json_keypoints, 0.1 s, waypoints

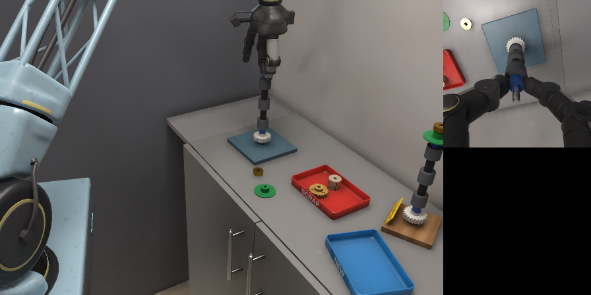R 620 604 1045, 1 1 -100, -1 100 1, 14, tips 0 -20 176, 30 100 174, 0 17 178, -30 94 176. Camera 276 -498 1514, 17 83 -53, 98 -20 1
{"arm": {"points": [619.4, 603.0, 1165.1, 620.4, 587.6, 1044.9, 620.1, 621.4, 1045.3], "thumb": [0.0, -20.4, 175.7], "index": [30.3, 100.0, 174.5], "middle": [0.0, 16.8, 178.4], "ring": [-30.3, 94.4, 176.4]}}

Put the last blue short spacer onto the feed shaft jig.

{"arm": {"points": [618.0, 603.1, 1164.7, 618.7, 586.6, 1044.7, 618.5, 620.7, 1044.8], "thumb": [0.0, -20.8, 175.4], "index": [30.3, 99.6, 174.7], "middle": [0.0, 16.7, 177.9], "ring": [-30.3, 94.3, 176.5]}}
